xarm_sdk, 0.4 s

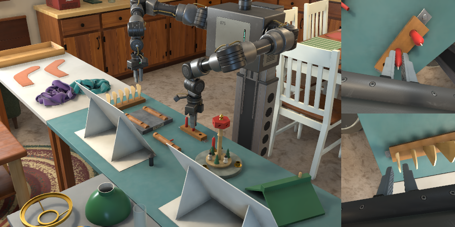R 419 -413 140, 0 0 -100, 100 -3 0, 20. L 443 55 54, 0 0 -100, -92 -40 0, 14. Base. Camera 1530 1144 912, -58 -67 -46, -75 66 -1
right.set_servo_cartesian([418.9, -413.3, 139.5, -179.9, 0.0, 88.5])
right.set_gripper_position(153)
left.set_servo_cartesian([443.2, 55.3, 53.9, 179.9, 0.2, -66.6])
left.set_gripper_position(105)
base.move(0.0, 0.0, 0.0)

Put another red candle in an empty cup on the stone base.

right.set_servo_cartesian([418.8, -413.1, 139.6, -179.9, 0.0, 88.5])
left.set_servo_cartesian([443.6, 55.5, 67.3, 179.9, 0.1, -66.6])
left.set_gripper_position(0)
